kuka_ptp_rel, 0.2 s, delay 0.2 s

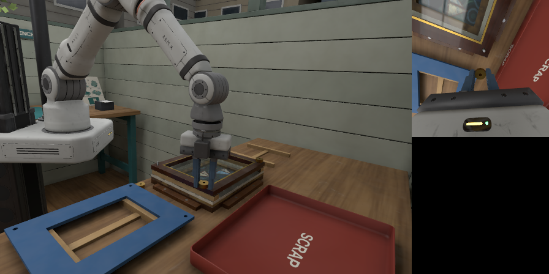R joints 39 44 90 0 45 -109, 527 -372 97, 0 -1 -100, 94 -34 0, 25. Torso joints 521. Base. Camera 466 -892 351, 11 96 -26, 99 -10 5

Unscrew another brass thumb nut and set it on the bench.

PTP_REL {A1 0.10, A2 3.13, A3 0.13, A4 0.06, A5 -3.30, A6 0.79}
GRIP(0.0)
